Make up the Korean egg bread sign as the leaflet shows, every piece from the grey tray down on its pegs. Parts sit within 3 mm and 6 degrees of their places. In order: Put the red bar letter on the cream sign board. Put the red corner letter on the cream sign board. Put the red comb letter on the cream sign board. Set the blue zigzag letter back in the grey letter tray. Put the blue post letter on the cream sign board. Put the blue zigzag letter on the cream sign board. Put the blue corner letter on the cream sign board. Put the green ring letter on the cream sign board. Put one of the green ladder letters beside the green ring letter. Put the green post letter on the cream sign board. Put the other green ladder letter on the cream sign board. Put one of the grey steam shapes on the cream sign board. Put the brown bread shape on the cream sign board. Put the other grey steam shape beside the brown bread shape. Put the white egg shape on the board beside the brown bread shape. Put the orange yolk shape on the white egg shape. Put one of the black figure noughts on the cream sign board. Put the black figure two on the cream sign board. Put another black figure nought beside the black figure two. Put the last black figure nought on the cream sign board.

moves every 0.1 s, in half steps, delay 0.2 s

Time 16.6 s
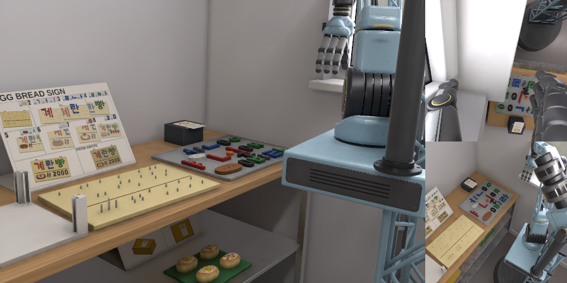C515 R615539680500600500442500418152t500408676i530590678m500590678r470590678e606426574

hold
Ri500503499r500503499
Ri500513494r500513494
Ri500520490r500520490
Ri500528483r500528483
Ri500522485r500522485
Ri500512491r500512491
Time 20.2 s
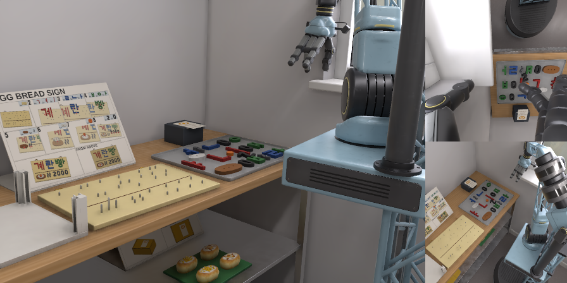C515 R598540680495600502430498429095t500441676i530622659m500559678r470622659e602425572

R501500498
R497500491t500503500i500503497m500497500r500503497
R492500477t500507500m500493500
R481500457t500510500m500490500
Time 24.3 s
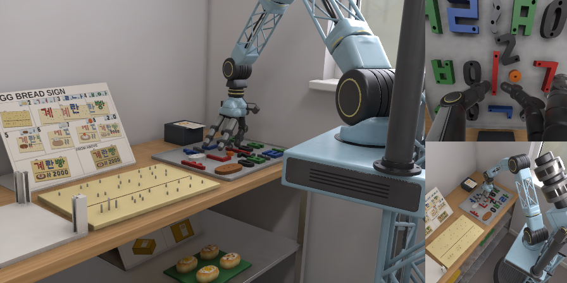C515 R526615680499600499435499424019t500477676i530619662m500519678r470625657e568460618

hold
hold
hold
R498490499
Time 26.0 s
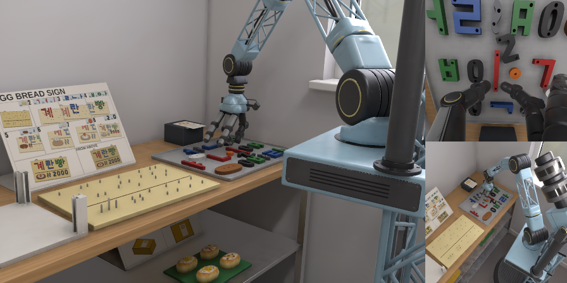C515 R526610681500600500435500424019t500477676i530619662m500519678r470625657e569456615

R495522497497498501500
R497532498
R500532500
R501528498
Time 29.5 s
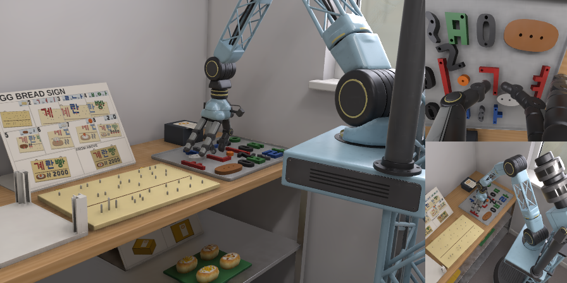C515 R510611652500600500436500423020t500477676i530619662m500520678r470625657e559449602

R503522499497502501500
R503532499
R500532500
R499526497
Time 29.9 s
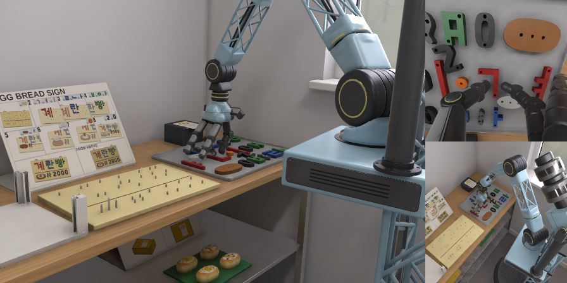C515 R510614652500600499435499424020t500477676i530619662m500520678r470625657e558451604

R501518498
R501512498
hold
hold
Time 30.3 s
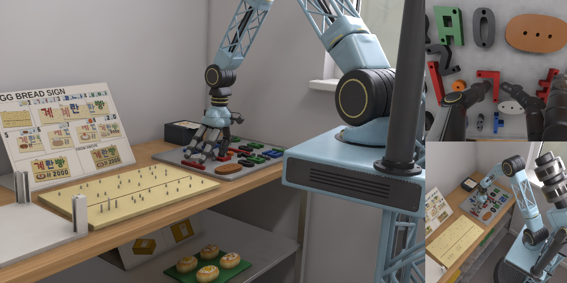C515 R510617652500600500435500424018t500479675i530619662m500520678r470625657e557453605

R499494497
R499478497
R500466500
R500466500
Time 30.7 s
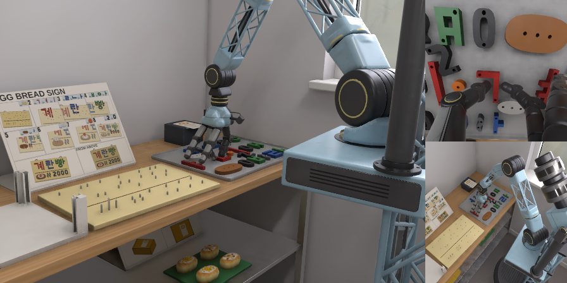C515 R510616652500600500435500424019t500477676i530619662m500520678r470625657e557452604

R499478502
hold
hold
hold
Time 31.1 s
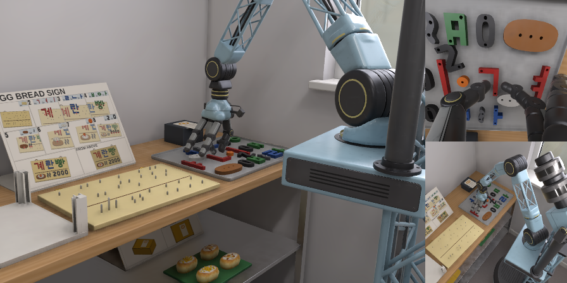C515 R510611652500600499435499424020t500477676i530619662m500520678r470625657e559449603

R501496498500508500500
R503490499500516500500
R506490499500530500500
R507496500500542500500
R509500501500556500500
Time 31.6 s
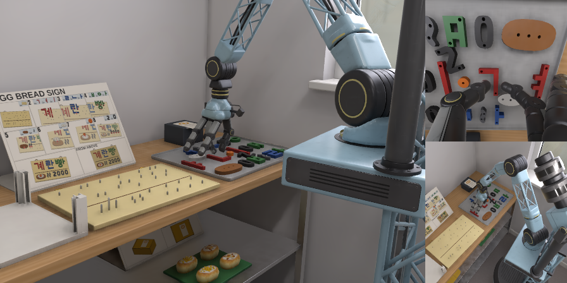C515 R511610652499600499427499431020t500477676i530619662m500520678r470625657e559448601

R509500501500564500500
R510498500500566500500
R510500500500568500500
R512500501500568500500
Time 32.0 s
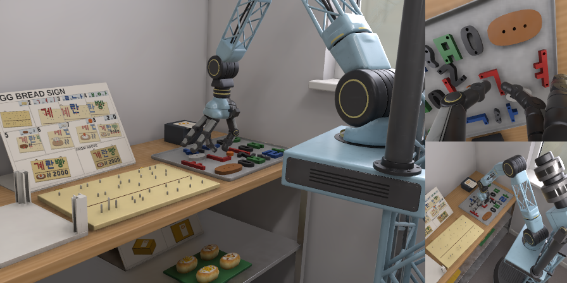C515 R512610652499600499408499462020t500477676i530619662m500520678r470625657e556447598

R512500501500568500500e472498478
R512500501500568500500
R510500500500566500500
R510500500498562499500
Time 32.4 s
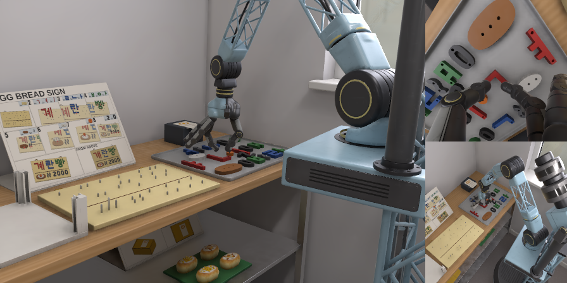C515 R515610652499600500400499509020t500477676i530619662m500520678r470625657e551447594

R510500500498558499500
R507500500500548500500
R506502499501538498500
R504504501501528498500
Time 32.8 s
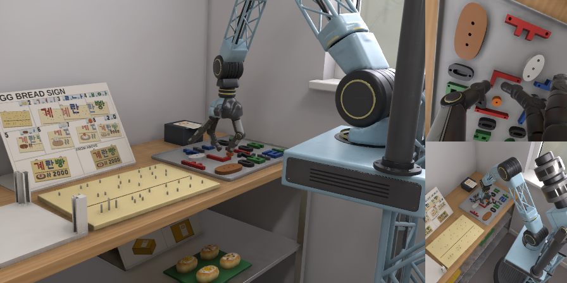C515 R517610652499600499414500550020t500477676i530619662m500520678r470625657e547447591

R501506498500518500500
R502506501
hold
hold
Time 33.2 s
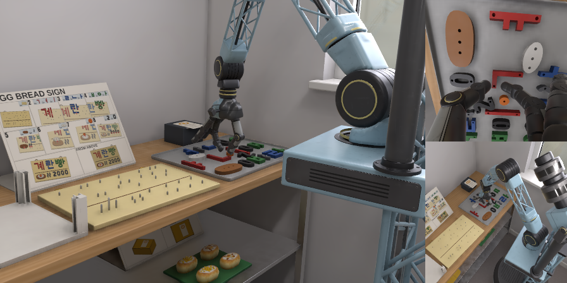C515 R517611652500600500424500565020t500477676i530619662m500520678r470625657e545447590

hold
hold
R504510501
R509520501
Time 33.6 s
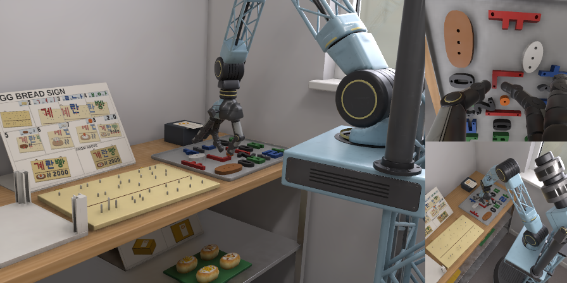C515 R517611652500600500424500565020t500477676i530619662m500520678r470625657e545448590

R509530501
R504532501
R501530498
R500522500
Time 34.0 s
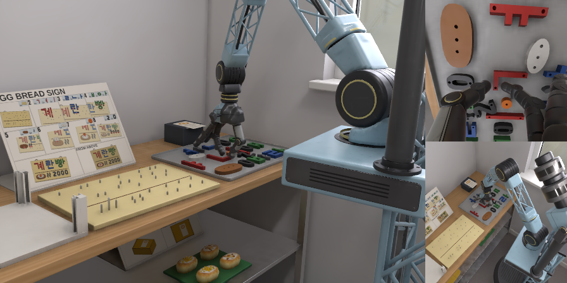C515 R519616652500600500424500565020t500477676i530619662m500520678r470625657e544450594

R500514500502500501500
hold
hold
R499496502
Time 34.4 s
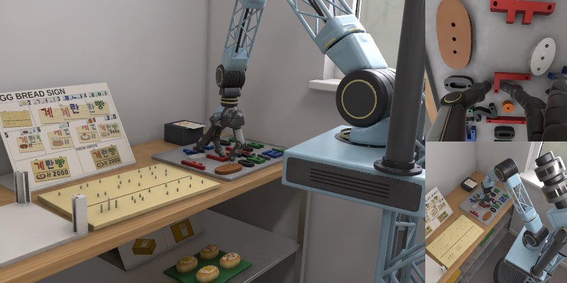C515 R519617652500600500424500565018t500479675i530619662m500520678r470625657e544451594

R499480502
R500468500
R501464498
R498478499
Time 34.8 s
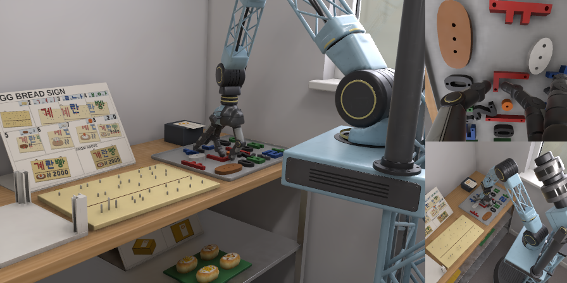C515 R519614652500600500424499565020t500477676i530619662m500520678r470625657e545449592

R499492502
hold
hold
R502494504500506500500
R503490509500516500500
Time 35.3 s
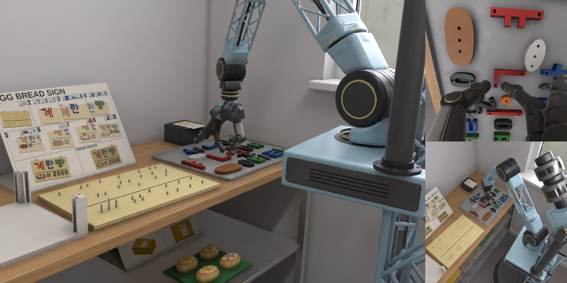C515 R519611652499600500424499565020t500477676i530619662m500520678r470625657e546447591

R505490521500530500500
R508496527500542500500
R509500536500554500500
R510500541500564500500
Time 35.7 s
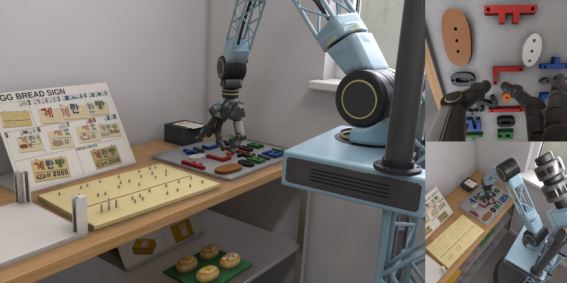C515 R519610655499600501434499575020t500477676i530619662m500520678r470625657e545448591

R512500545500568500500
R512500545500568500500
R512500545500568500500e469524506
R512500545500568500500e468526504
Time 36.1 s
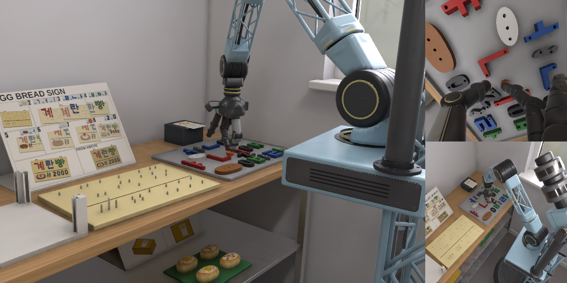C515 R522610664500600500478500598020t500477676i530619662m500520678r470625657e540452592

R512500545500568500500e470528508
R514500544500566500500e472528509
R512500542500562500500
R510502538500556500500
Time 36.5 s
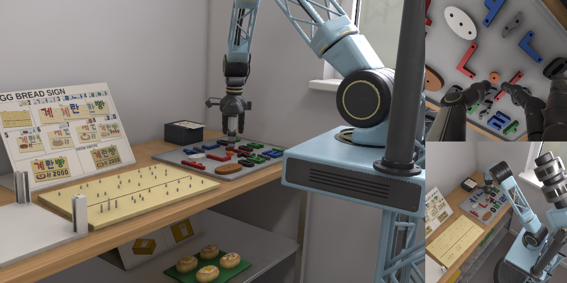C515 R524610672500600500520500598020t500477676i530619662m500520678r470625657e534457594

R507500532500548500500
R509500526502540501500
R506504516502528501500
R505508511500516500500
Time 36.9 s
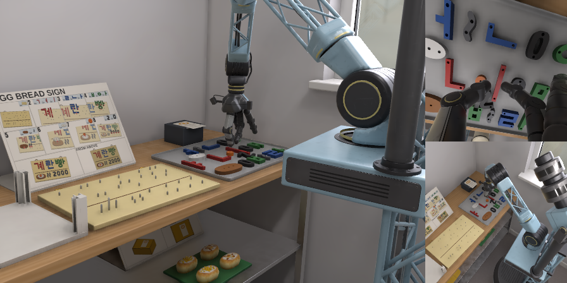C515 R526610680500600499555500583020t500477676i530619662m500520678r470625657e530462596

R501506506
R501504503500502500500
R500500500
hold
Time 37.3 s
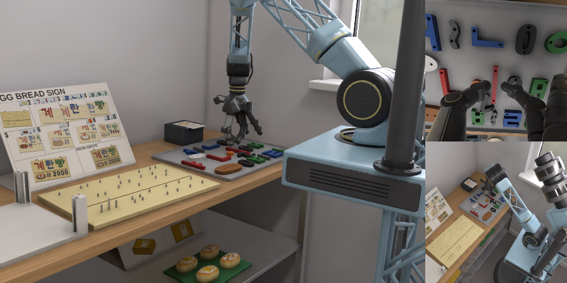C515 R527611682500600500564500577020t500477676i530619662m500520678r470625657e529464597

hold
R500508493501502498500
R501520488
R498530489501502498500
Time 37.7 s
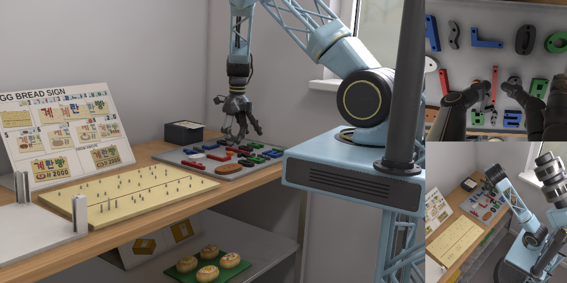C515 R527611682500600500564500577020t500477676i530619662m500520678r470625657e529464596

R501534496
R501528498
R501522498
hold
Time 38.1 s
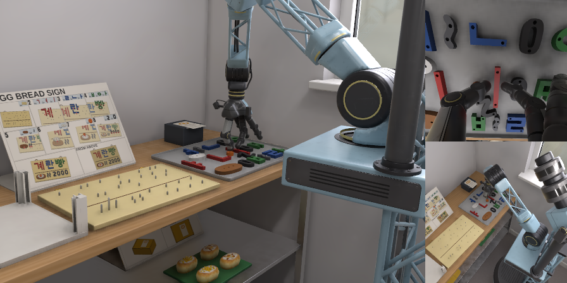C515 R527617680501600500565499576019t500477676i530619662m500520678r470625657e527466598

R502514501
hold
R502514501
hold
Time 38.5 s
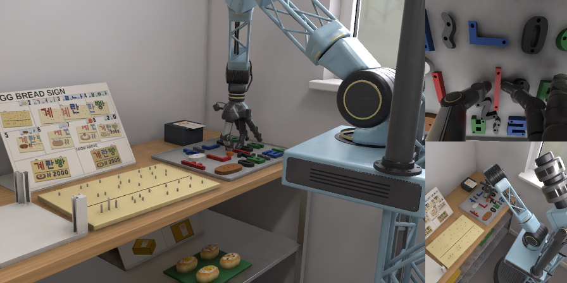C515 R527617680500600500565500576018t500478675i530619662m500520678r470625657e528466598

R502504501
R502488501m500500501
R500474500t500499501
R499466497503500499500
R501472498
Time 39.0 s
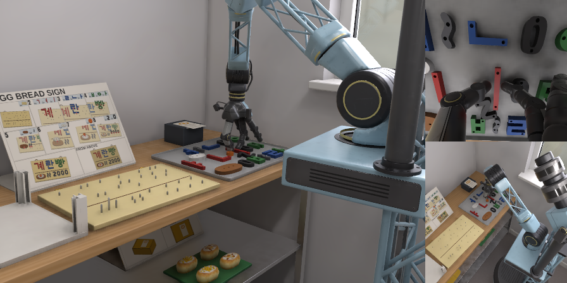C515 R527616680500600500565500576020t500477676i530619662m500520678r470625657e528465597

R500486500
Rt500501499
hold
R500500500
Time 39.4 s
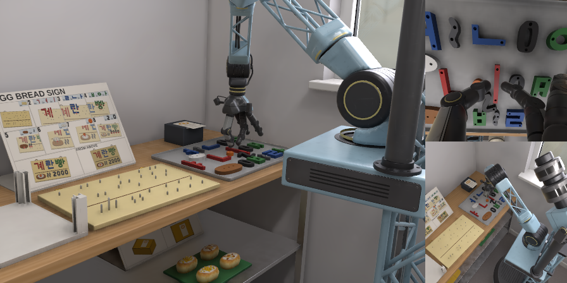C515 R527612680500600501565499576020t500477676i530619662m500520679r470625657e529463595

hold
R498508503
R495516507
R497524505
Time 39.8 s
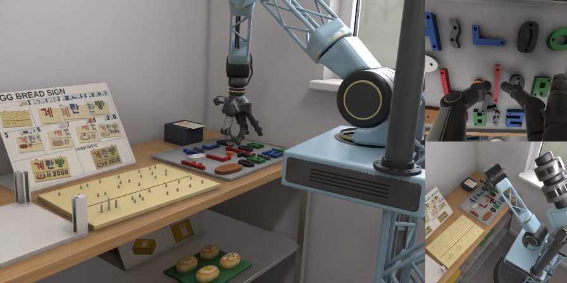C515 R527612680500600501565499576019t500478676i530619662m500520679r470625657e529463595

R498524503
R500520500500502500500
R500514500
R500508500
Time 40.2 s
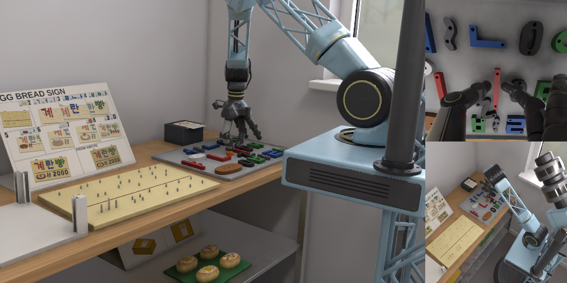C515 R526617681501600501565499576019t500478676i530619662m500520679r470625657e527466598

hold
hold
Rt500502501m500496500
Rt500504501m500494500
hold
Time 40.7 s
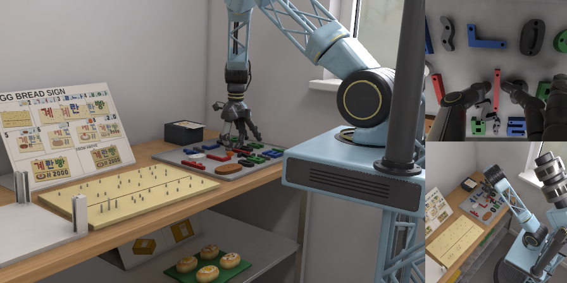C515 R526617681501600501566499575018t500478676i530619662m500520679r470625657e527466598

Rt500505500m500494500
Rt500506500m500494500
Rt500501499m500498499
Rt500504498i500504496m500494497r500497502
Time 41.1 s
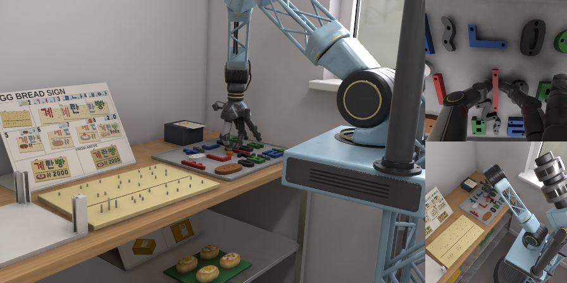C515 R526617680500600500566499575009t500481676i530619662m500514679r470625657e527466598

Ri500501499r500493505
Ri500499501r500493506
Ri500499501r500494505
R502492501r500494505
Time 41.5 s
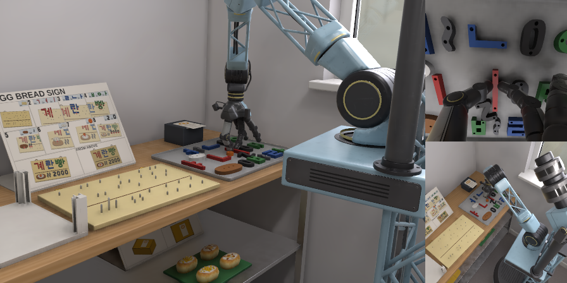C515 R526617680500600500566499575008t500482676i530617664m500513678r470619661e527466598

R502474501i500499500r500492506
R494450488500492500500
R482434466500478500500e509454452
R463438438500458500500i500495504m500494498r500498501
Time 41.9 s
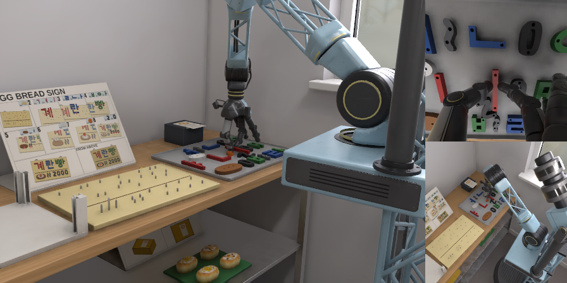C515 R526613680500600500565499576008t500482676i530615665m500513678r470611668e528463596

R446460409500442500500i500493505
R436480392498432499500
R435492387500428497500i500499501r500499501
R433498386500426497500i500499500
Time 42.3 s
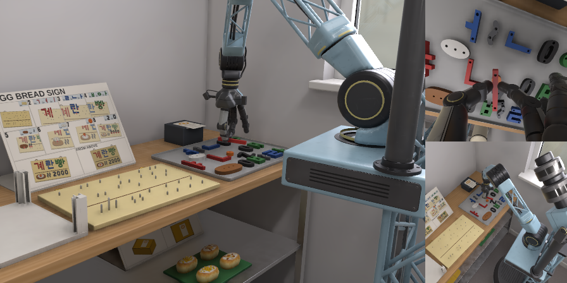C515 R516604664500600501533499594008t500482676i530609669m500513678r470609669e531452583

R433500383498426499500
R433500386498428499500i500501499r500499500
R431500386498428499500i500499500r500500499
R427500388497428501500
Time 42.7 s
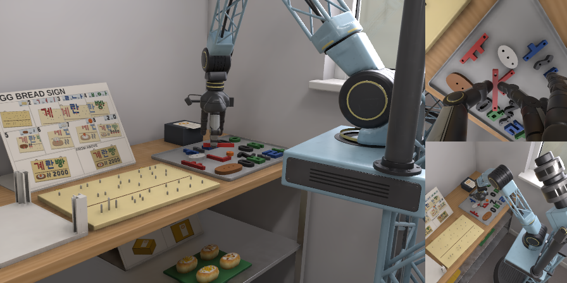C515 R503603641501600501482499598008t500482676i530608669m500513678r470608670e533445572

R426500390497428501500
R424500396498428499500
R419500395498428499500
R417500396498428499500e483500464
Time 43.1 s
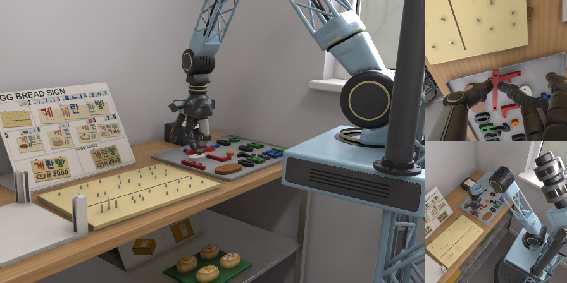C515 R488603619500600501436500577008t500482676i530607669m500513678r470608669e533442564

R414500399499428502500e481504467
R412500399499428502500
R409500403497428501500
R407500406498428499500
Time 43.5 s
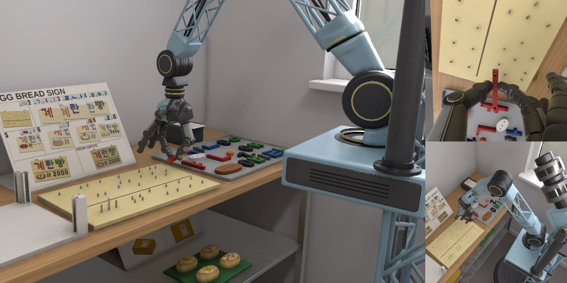C515 R471603599500600501407500536008t500482676i530607669m500513678r470608669e529443557

R405500409500428500500
R402500410499428502500
R404500411497428501500
R406500415497430501500
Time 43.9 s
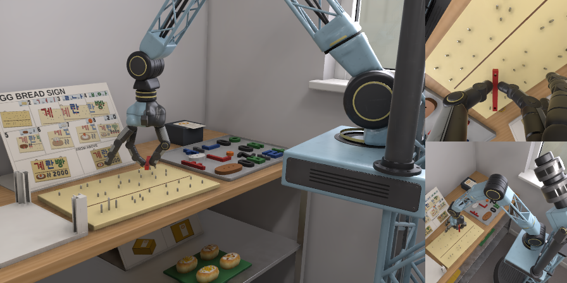C515 R452603580501600500401501486008t500482676i530607669m500513678r470608669e523447554

R411504418499434502500
R419508427499440502500
R435512440499450502500
R452518457499464502500
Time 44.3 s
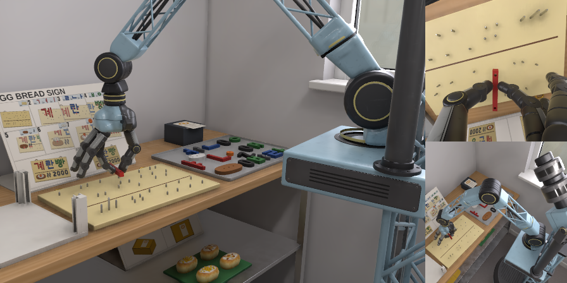C515 R434604564501600500418501442008t500482676i530607669m500513678r470608669e515453552

R471524475499478502500
R486522488
hold
R500502500
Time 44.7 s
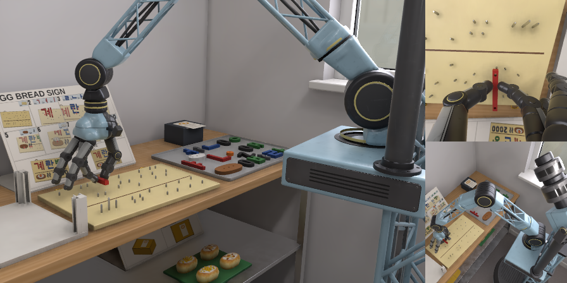C515 R426608558501600499430500428008t500482676i530607669m500513678r470608669e509459553

hold
hold
R504502498
R507506497500502500500
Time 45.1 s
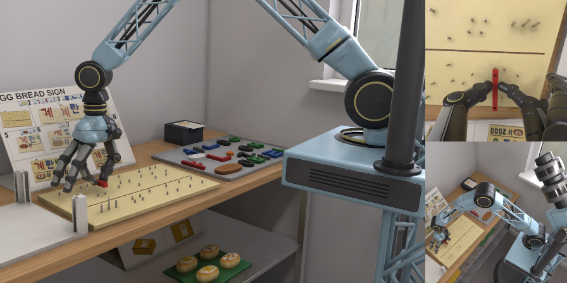C515 R426609558501600499430500428008t500482676i530607669m500513678r470608669e509459553

R508508496
R507510497500502500500
R504510498500502500500
R503510500
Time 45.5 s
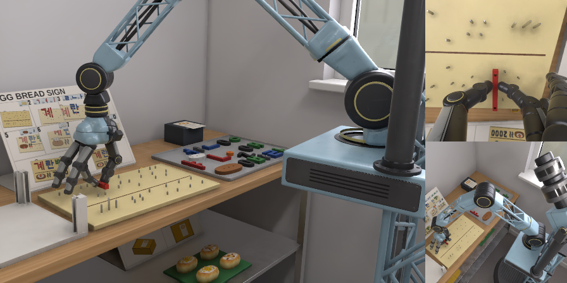C515 R428610557501600499429500429008t500482676i530607669m500513678r470608669e509459552

R500510500
R500510500
R500510500
R500510500
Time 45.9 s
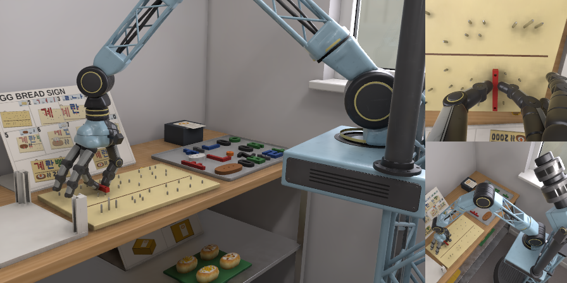C515 R428612557501600499429500430008t500482676i530607669m500513678r470608669e508460552

hold
hold
hold
Rt500503499m500496498r500500501
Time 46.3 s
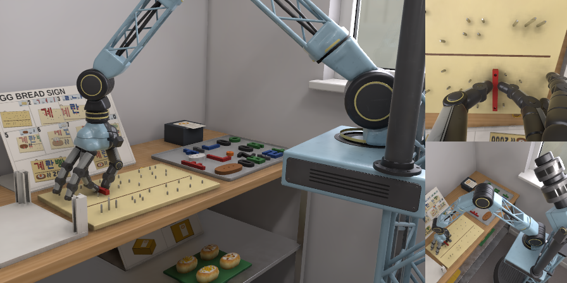C515 R428614557501600499429500430008t500482676i530607669m500513678r470608669e507461552

Rt500501500m500498500r500500501
R500498500t500499500m500501500r500499500
Rr500499500
Rt500499500m500501500
R502496501t500499500m500501500
R502480501t500497500m500503500
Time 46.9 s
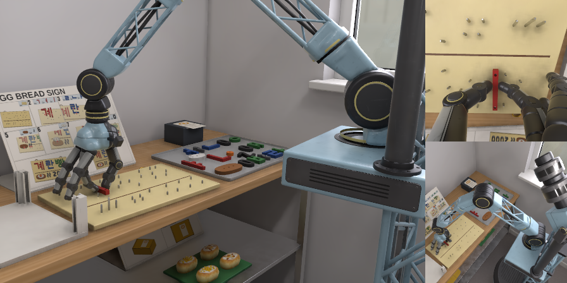C515 R428613557501600499429500430010t500481676i530607669m500514679r470608669e507461552

R507462505t500496500i500501499m500504500r500502499
R525452527t500497500i500509494m500505500r500509494e535464502
R546456554t500499500i500513491r500512492
R568470581500498500500i500513491r500511492
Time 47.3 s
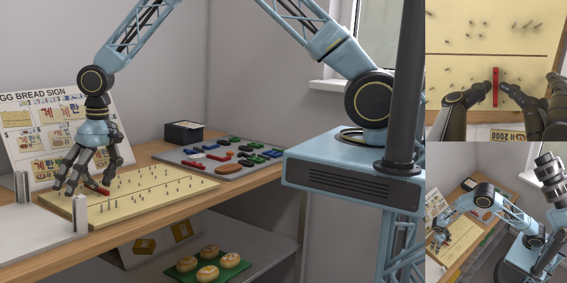C515 R429609557501600499429500430016t500478676i530608669m500517679r470609668e511457552

R582484596r500508494
R591496604i500505496r500505496
R591498604500498500500i500503497r500503497
R592500606
